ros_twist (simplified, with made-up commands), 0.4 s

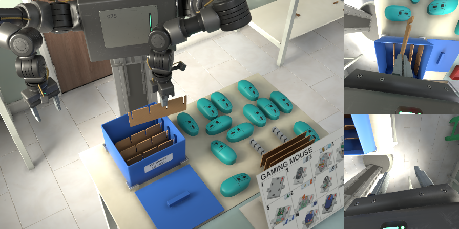R 400 -331 1105, 0 0 -100, 53 -85 0, 68. L 386 80 1059, -1 0 -100, 98 19 -1, 2. Base. Camera 1390 -48 2078, -67 11 -73, 18 98 -2

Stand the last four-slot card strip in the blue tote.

right_twist: {linear: {x: 0.000, y: 0.000, z: 0.000}, angular: {x: 0.00, y: 0.00, z: 0.00}}
right_gripper: {position: 0.068}
left_twist: {linear: {x: -0.061, y: -0.203, z: -0.005}, angular: {x: 0.01, y: -0.01, z: -0.10}}
left_gripper: {position: 0.005}
cmd_vel: {linear: {x: 0.000, y: 0.000}, angular: {z: 0.000}}
